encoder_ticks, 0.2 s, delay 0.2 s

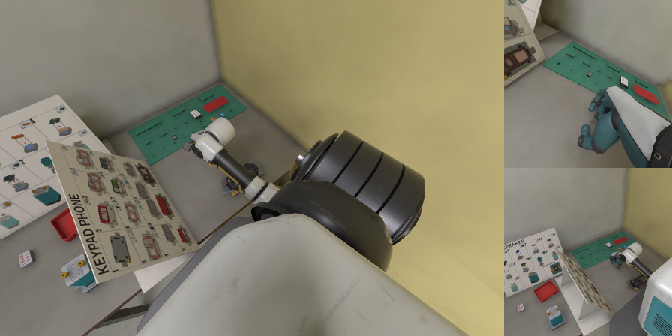R joints 3 10 103 12 -68 18, 471 -258 28, 3 22 -98, 98 -20 -1, 16, tips 17 25 107, 17 69 108, 6 44 74, -10 40 66, -22 39 60. Torso joints 448. Base. Head -50 60. Camera 33 -55 684, 32 -38 -87, -76 -64 0
2082,2156,3217,2182,1279,2250,16,17,25,107,17,69,108,6,44,74,-10,40,66,-22,39,60,448,0,0,2048,1480,2730

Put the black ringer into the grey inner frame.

2290,2115,2949,2149,1338,2220,16,17,25,107,17,69,108,6,43,74,-10,40,66,-22,39,60,448,0,0,2048,1480,2729
